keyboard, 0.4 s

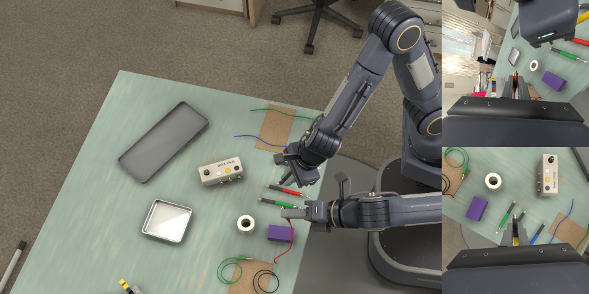R 26 1425 709, -40 92 2, -31 -15 94, 10. L 21 1362 580, -88 43 22, 47 86 18, 10. Camera 2313, -9 86 50, 99 11 0

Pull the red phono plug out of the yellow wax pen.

R> d7 f33 w27 k4 e21 j4 x10 L> x10
